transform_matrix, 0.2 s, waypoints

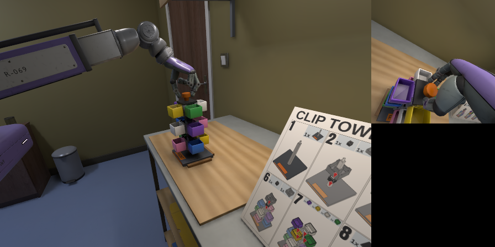R 700 17 270, -1 0 -100, 95 -31 -1, 35, tips 16 22 122, 24 71 123, 6 71 123, -8 28 68, -17 30 60. Base. Camera 451 -603 395, 33 88 -34, 92 -39 -10
matrix: 0.310 0.951 -0.014 0.700 0.951 -0.310 -0.003 0.017 -0.007 -0.013 -1.000 0.270; gripper: 0.035; thumb: 0.016 0.022 0.122; index: 0.024 0.071 0.123; middle: 0.006 0.071 0.123; ring: -0.008 0.028 0.068; little: -0.017 0.030 0.060
base: 0.000 0.000 0.000

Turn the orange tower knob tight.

matrix: -0.266 0.964 -0.004 0.701 0.964 0.266 0.005 0.017 0.006 -0.002 -1.000 0.271; gripper: 0.034; thumb: 0.016 0.023 0.122; index: 0.024 0.072 0.123; ring: -0.008 0.030 0.074; little: -0.017 0.032 0.065
